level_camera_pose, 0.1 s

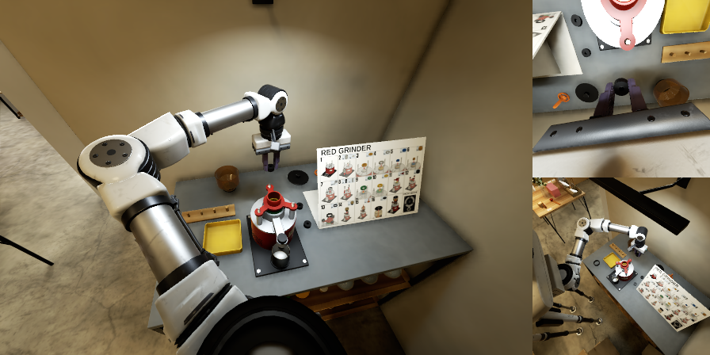R 15 416 495, 0 100 -1, -95 0 -32, 25. Base. Head 4 44. Camera 632, 0 69 72, 100 0 0
R504604374500600499405500468025 B500500500 E500500

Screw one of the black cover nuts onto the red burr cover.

R504601369500600500423500436016
